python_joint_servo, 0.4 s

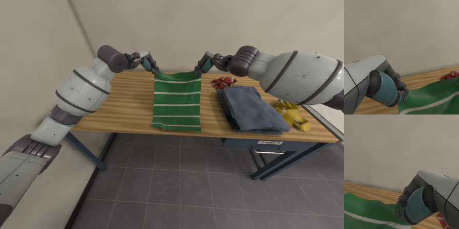R joints 114 50 -82 104 45 -36 77, 874 -79 1038, 30 54 -79, 92 3 38, 0, tips 19 48 153, 30 64 155, 6 60 154. L joints 79 41 -31 106 48 -57 46, 868 153 1034, 32 -52 -79, -93 -1 -37, 0, tips 22 -50 154, 32 -60 154, 6 -60 155. Torso joints 372. Base. Head 5 45. Camera 236 7 1324, 70 6 -71, 9 -100 0
right.servo_j([1.988, 0.873, -1.426, 1.823, 0.793, -0.631, 1.344])
right.gripper.move(0.000)
right.move_thumb(0.019, 0.048, 0.153)
right.move_index(0.030, 0.064, 0.155)
right.move_middle(0.006, 0.060, 0.154)
left.servo_j([1.370, 0.708, -0.537, 1.843, 0.835, -1.003, 0.804])
left.gripper.move(0.000)
left.move_thumb(0.022, -0.050, 0.154)
left.move_index(0.032, -0.060, 0.154)
left.move_middle(0.006, -0.060, 0.155)
torso.move(0.372)
base.move(0.000, 0.000, 0.000)
head.move(0.087, 0.785)

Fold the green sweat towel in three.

right.servo_j([1.941, 0.795, -1.433, 1.682, 0.738, -0.580, 1.310])
right.move_thumb(0.025, 0.077, 0.141)
right.move_index(0.028, 0.043, 0.145)
right.move_middle(0.007, 0.052, 0.150)
left.servo_j([1.375, 0.649, -0.575, 1.708, 0.777, -0.918, 0.732])
left.move_thumb(0.025, -0.082, 0.140)
left.move_index(0.028, -0.041, 0.145)
left.move_middle(0.006, -0.051, 0.149)
